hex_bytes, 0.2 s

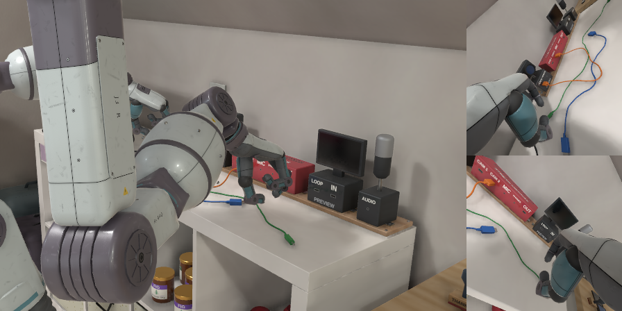R 93 421 1111, 25 96 -12, 79 -13 60, 13, tips 24 35 133, 26 82 135, 8 54 93. L -223 398 1578, 9 96 26, -100 9 1, 13, tips 24 -35 133, 26 -82 135, 9 -54 93. Camera 493, 1 28 96, 100 -3 0

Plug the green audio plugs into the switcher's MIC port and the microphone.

68A7798AD8BB82B9A3E448008008008008008008008008007BB89F8377A385571FE4B800800800800800800800800800
